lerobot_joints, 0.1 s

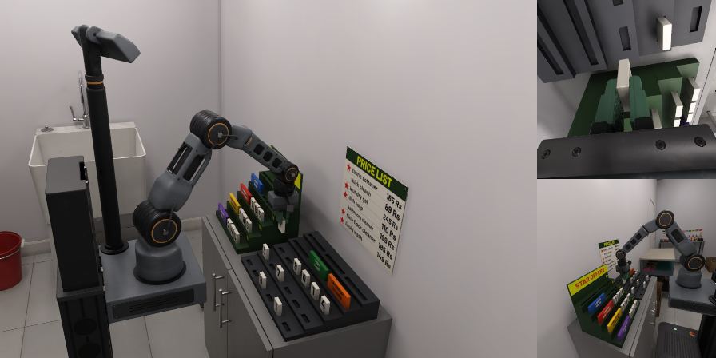R joints -13 28 102 0 50 -77, 510 102 167, 0 1 -100, -100 2 0, 11. Torso joints 523. Base. Camera -90 -1188 978, 35 84 -42, 93 -37 4
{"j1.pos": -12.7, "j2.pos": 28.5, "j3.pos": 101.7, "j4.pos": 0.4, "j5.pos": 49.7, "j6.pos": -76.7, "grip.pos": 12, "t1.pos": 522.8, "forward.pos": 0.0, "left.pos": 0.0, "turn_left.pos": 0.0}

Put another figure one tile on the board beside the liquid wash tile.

{"j1.pos": -17.0, "j2.pos": 27.4, "j3.pos": 97.0, "j4.pos": 0.4, "j5.pos": 55.6, "j6.pos": -72.4, "grip.pos": 0, "t1.pos": 522.7, "forward.pos": 0.0, "left.pos": 0.0, "turn_left.pos": 0.0}
